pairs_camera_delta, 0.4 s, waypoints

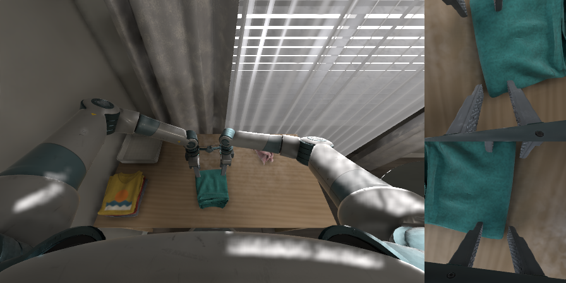R 61 168 847, -5 72 69, -7 -69 72, 46. L -83 177 841, 8 72 69, 5 69 -72, 46. Base. Head 0 54. Camera 1591, 0 -58 -82

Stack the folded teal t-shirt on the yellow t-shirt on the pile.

R: position x=-1 y=+13 z=+15 rotation rx=+0.1 ry=+0.0 rz=+0.0 | L: position x=+0 y=+11 z=+14 rotation rx=+0.0 ry=-0.1 rz=+0.1 | base forward=+0 left=+0 turn_left=+0.0
